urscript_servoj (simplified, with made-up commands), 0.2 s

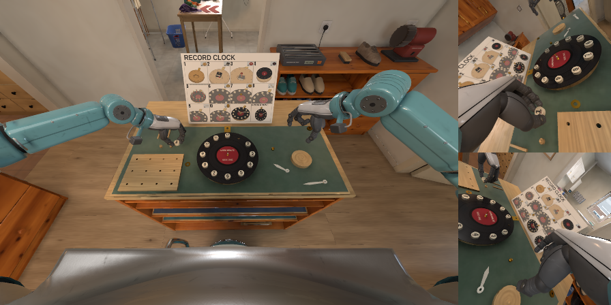R joints 49 57 -40 119 62 -73 18, 472 -234 176, 0 0 -100, 86 51 0, 47, tips 15 5 124, 15 89 124, 6 43 74. L joints 74 54 -85 97 86 -44 -16, 501 206 88, 0 0 -100, -58 82 0, 15, tips 15 -30 124, 24 -60 126, 6 -60 125. Torso joints 366. Base. Head 0 55. Camera 121 0 552, 57 0 -82, 0 -100 0
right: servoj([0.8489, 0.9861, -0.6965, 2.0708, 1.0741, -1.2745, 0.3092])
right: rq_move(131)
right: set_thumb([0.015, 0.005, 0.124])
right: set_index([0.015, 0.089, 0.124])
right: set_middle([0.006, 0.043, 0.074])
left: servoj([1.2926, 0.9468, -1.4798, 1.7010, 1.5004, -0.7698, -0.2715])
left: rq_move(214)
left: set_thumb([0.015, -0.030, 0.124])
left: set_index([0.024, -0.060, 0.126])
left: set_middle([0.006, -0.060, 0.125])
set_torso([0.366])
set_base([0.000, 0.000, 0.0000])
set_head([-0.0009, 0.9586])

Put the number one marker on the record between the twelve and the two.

right: servoj([0.8487, 0.9872, -0.6955, 2.0710, 1.0757, -1.2735, 0.3088])
right: set_middle([0.006, 0.044, 0.075])
left: servoj([1.3314, 0.8090, -1.5220, 1.6757, 1.3742, -0.7679, -0.0724])
left: rq_move(253)
left: set_thumb([0.016, -0.033, 0.124])
left: set_index([0.023, -0.058, 0.125])
left: set_middle([0.006, -0.059, 0.124])
set_head([-0.0039, 0.9596])
